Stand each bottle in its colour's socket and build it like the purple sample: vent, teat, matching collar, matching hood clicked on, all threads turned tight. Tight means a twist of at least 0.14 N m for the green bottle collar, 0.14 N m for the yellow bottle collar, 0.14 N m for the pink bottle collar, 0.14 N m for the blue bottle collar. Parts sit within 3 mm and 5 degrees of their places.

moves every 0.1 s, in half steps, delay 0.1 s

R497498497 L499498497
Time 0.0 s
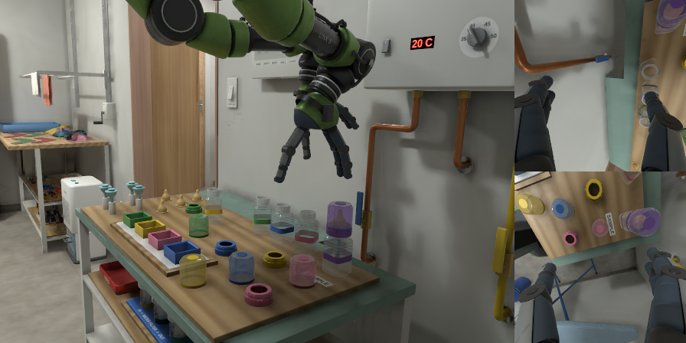C510 R530536449500600500590500543126t500425646i512574647m488574647e493455392 L547524507543588520421548462126t500575645i512426647m488426647e458461465

B500502501
B499508502
B499517504
B498526506
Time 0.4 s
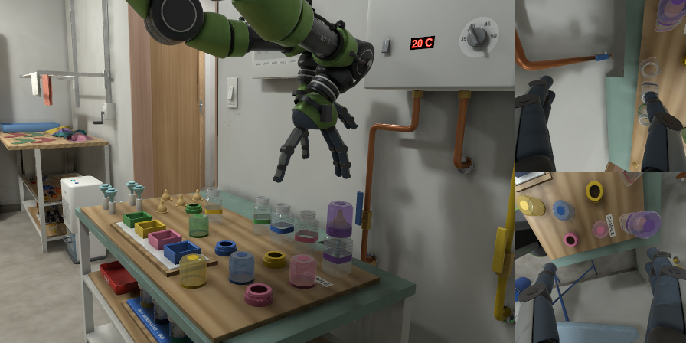C510 R528536451500600500590500543126t500425646i512574647m488574647e491455395 L545524510543588521421548462126t500575645i512426647m488426647e456461468

B497534509
B496540511
B496546512
B496552513
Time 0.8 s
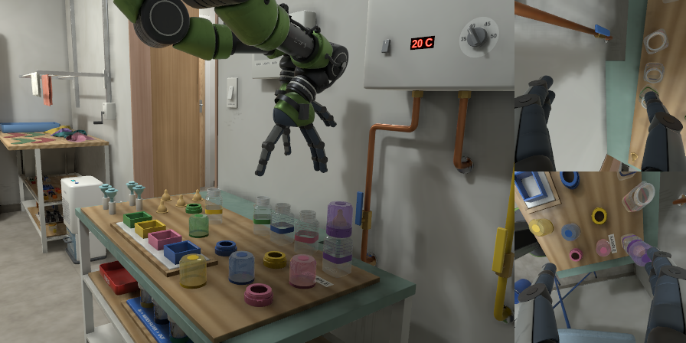C510 R517536470500600500589500546126t500425646i512574647m488574647e482455413 L532524529542588522422548459126t500575645i512426647m488426647e445461484

B495557514
B494560515
B494561516
R496496499 B494563517
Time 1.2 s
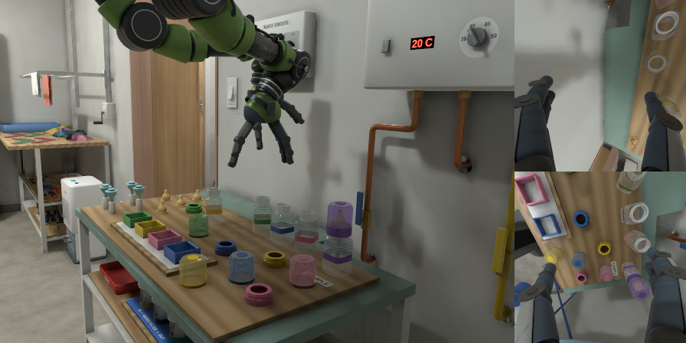C510 R499536497500600500587500550126t500425646i512574647m488574647e467455438 L512524557541588524424548456126t500575645i512426647m488426647e427461507

B494563517
B495562516
B495559515
B495556514
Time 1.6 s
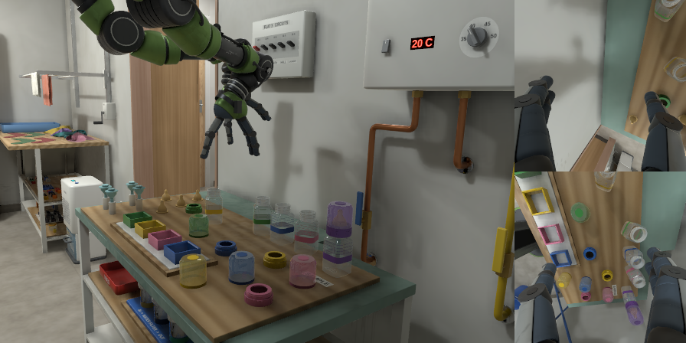C510 R479536525500600499584500554126t500425646i512574647m488574647e450454464 L489524585540588526426548452126t500575645i512426647m488426647e407461531

B495551513
B496546512
B497539511
B498532509
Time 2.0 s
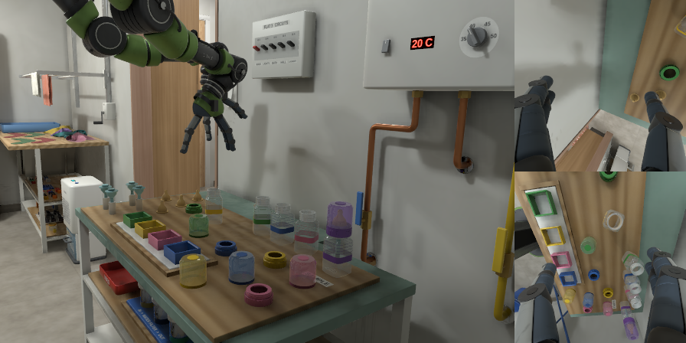C510 R464536545500600499582500557126t500425646i512574647m488574647e437455482 L471524605539588527428548450126t500575645i512426647m488426647e391461548

B498524506
B498516504
B499508502
hold
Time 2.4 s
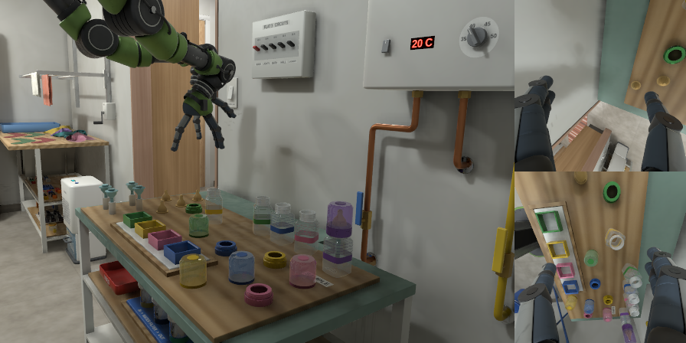C510 R457536552500600499581500558126t500425646i512574647m488574647e432455489 L464524613539588528429548449126t500575645i512426647m488426647e385461555

hold
hold
hold
hold
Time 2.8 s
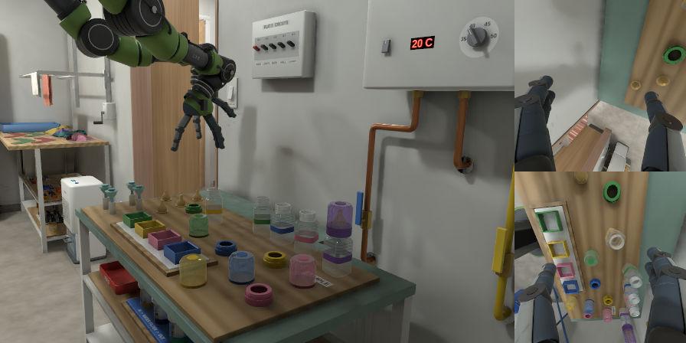C510 R458536551500600500581500558126t500425646i512574647m488574647e432454490 L464524612539588528429548449126t500575645i512426647m488426647e385461555

hold
hold
hold
hold
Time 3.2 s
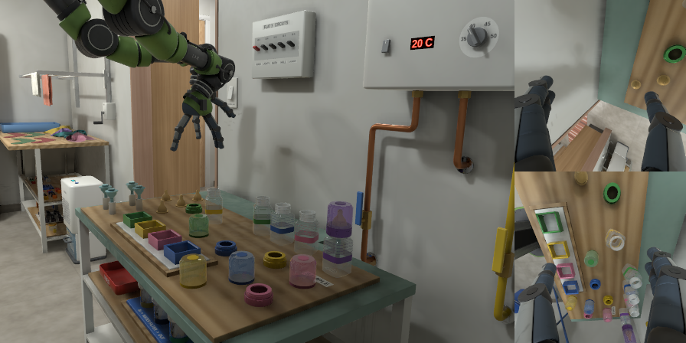C510 R458536552500600499581500558126t500425646i512574647m488574647e431454490 L464524613539588528429548449126t500575645i512426647m488426647e384461555

R512488508508516496500t500501500i500499500m500499500 L484484492496474505500t500498500i500502500m500502500
R525478519515536493500t500510500i500490500m500490500 L463470489491446507500t500490500i500510500m500510500
R551456507513570494500t500512500i500488500m500488500 L436464490487414506500t500488500i500512500m500512500
R571442478506600500500t500511500i500489500m500489500 L411470495485392501500t500489500i500511500m500511500
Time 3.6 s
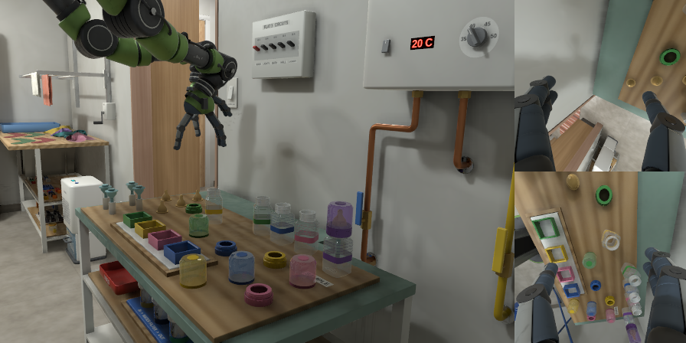C510 R461533554503600504590495544115t500433646i512565647m488565647e432457487 L459521612529590533442544432115t500567646i512435647m488435647e383463554

R590438448497618508500t500510499i500490499m500490499 L390480494480378495500t500489500i500511500m500511500
R601446429494624511500t500511500i500489500m500489500 L375492489475374492500t500489500i500511500m500511500
R611460428494628511500t500511500i500489500m500489500 L363502480470382494500t500489500i500511500m500511500
R620474435495634507500t500512500i500488500m500488500 L357508474468392495500t500489500i500511500m500511500
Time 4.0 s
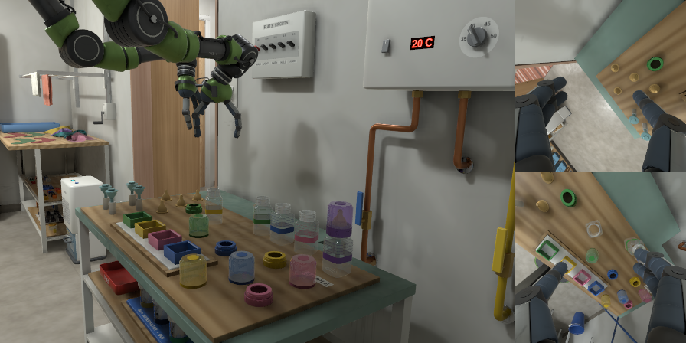C510 R477524546501600501598499479090t500446646i512553647m488553647e437463475 L440519611509593534500535406089t500554646i512447647m488447647e371471551

R623488443499636504500t500511500i500489500m500489500 L354512469466402499500t500489500i500511500m500511500
R624496448500636500500t500511500i500489500m500489500 L354516464466410501500t500489500i500511500m500511500
R611506454500628500500t500511500i500488500m500488500 L355520461468416502500t500489500i500512500m500512500
R596512461501616498500t500503500i500498500m500498500 L357526459471418498500t500493500i500506500m500506500
